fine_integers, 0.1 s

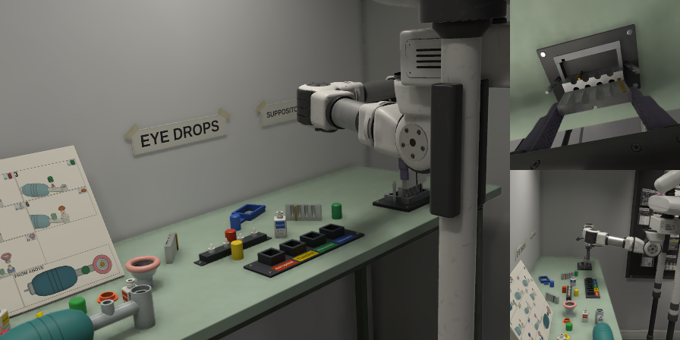R 589 -459 86, -3 0 -100, 0 -100 0, 89. Base. Camera -300 870 485, 73 -64 -23, -67 -74 -8
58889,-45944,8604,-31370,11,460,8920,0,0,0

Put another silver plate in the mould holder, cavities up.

58873,-45964,8041,-31364,16,453,7818,-9,4,0
